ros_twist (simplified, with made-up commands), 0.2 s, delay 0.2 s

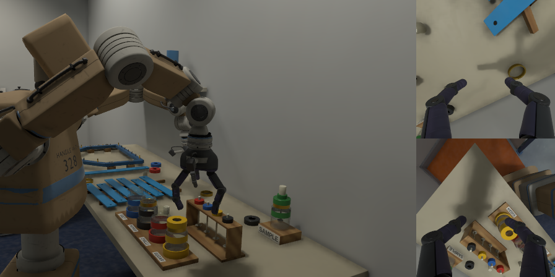R 426 -170 192, 0 0 -100, -92 38 0, 72, tips 0 -44 146, 0 44 146. L 481 387 92, 21 -1 -98, 19 98 3, 71, tips 0 44 146, 0 -44 146. Base. Camera 324 -1067 527, 13 97 -18, 99 -13 4

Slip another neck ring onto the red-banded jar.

right_twist: {linear: {x: 0.000, y: 0.000, z: 0.000}, angular: {x: 0.00, y: 0.00, z: 0.00}}
right_gripper: {position: 0.072}
right_thumb: {thumb_x: 0.000, thumb_y: 0.000, thumb_z: 0.000}
right_index: {index_x: 0.000, index_y: 0.000, index_z: 0.000}
left_twist: {linear: {x: 0.080, y: 0.161, z: -0.105}, angular: {x: -0.08, y: -0.15, z: 0.37}}
left_gripper: {position: 0.071}
left_thumb: {thumb_x: 0.000, thumb_y: 0.000, thumb_z: 0.000}
left_index: {index_x: 0.000, index_y: 0.000, index_z: 0.000}
cmd_vel: {linear: {x: 0.000, y: 0.000}, angular: {z: 0.00}}
